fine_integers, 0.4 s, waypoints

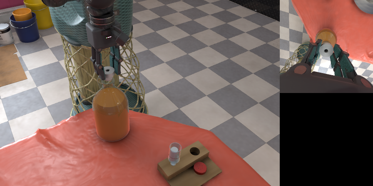R 650 -234 283, -1 0 -100, 3 -100 0, 38. Base. Camera 1236 -464 723, -65 38 -65, 50 86 0
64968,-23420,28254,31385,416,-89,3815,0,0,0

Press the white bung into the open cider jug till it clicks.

64510,-23451,26866,31365,414,-127,2838,3,0,1
